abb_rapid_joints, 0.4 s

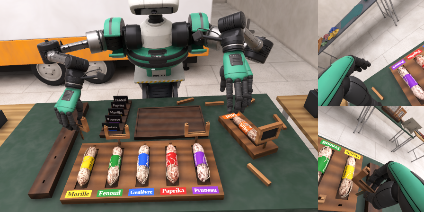R joints 89 72 -75 117 57 -80 64, 523 -299 983, 0 0 -100, 95 -32 0, 8, tips 16 34 124, 22 59 126, 4 56 125, -13 53 121, -27 54 109. L joints 90 47 -52 98 62 -94 39, 580 215 1110, 0 0 -100, -100 1 0, 96, tips 15 12 123, 21 -106 124, 4 -106 125, -13 -107 122, -28 -104 102. Torso joints 230. Base. Camera 1141 22 1485, -82 -2 -57, 1 100 -5
T_ROB_R: MoveAbsJ [89.0,71.9,-74.6,117.3,57.4,-80.4,64.2], vmax, fine, tool0;
T_ROB_R: g_MoveTo 8.2;
T_ROB_R: Set_thumb [16.0,34.2,124.1];
T_ROB_R: Set_index [22.3,58.6,125.9];
T_ROB_R: Set_middle [3.7,56.3,125.1];
T_ROB_R: Set_ring [-13.1,53.3,121.5];
T_ROB_R: Set_little [-27.4,53.5,109.4];
T_ROB_L: MoveAbsJ [89.6,47.2,-52.4,97.9,61.6,-94.1,39.2], vmax, fine, tool0;
T_ROB_L: g_MoveTo 96.0;
T_ROB_L: Set_thumb [15.1,12.0,123.1];
T_ROB_L: Set_index [21.1,-105.7,124.2];
T_ROB_L: Set_middle [4.0,-106.2,125.3];
T_ROB_L: Set_ring [-12.5,-106.9,121.6];
T_ROB_L: Set_little [-28.1,-104.4,102.2];
Set_torso [229.9];
Set_base [0.0,0.0,0.0];

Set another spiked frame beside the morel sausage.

T_ROB_R: MoveAbsJ [85.8,77.9,-74.3,123.0,62.2,-68.6,49.2], vmax, fine, tool0;
T_ROB_R: g_MoveTo 0.0;
T_ROB_R: Set_thumb [14.0,58.2,114.1];
T_ROB_R: Set_index [20.4,42.2,119.4];
T_ROB_R: Set_middle [4.2,50.4,121.9];
T_ROB_R: Set_ring [-11.8,49.5,120.1];
T_ROB_R: Set_little [-27.6,53.9,109.3];
